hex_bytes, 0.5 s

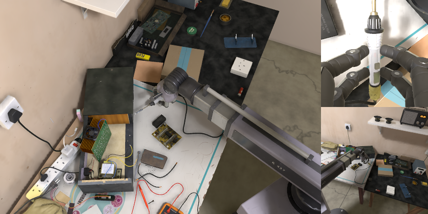R -12 1203 803, -23 93 30, -56 -38 74, 13, tips 18 -14 146, 18 15 147, -18 14 147, -18 -15 147. Camera 2032, -1 85 53, 100 2 0

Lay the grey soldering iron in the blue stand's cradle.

65C8F28648227CE88AFFF800800800800800800800800800800800800
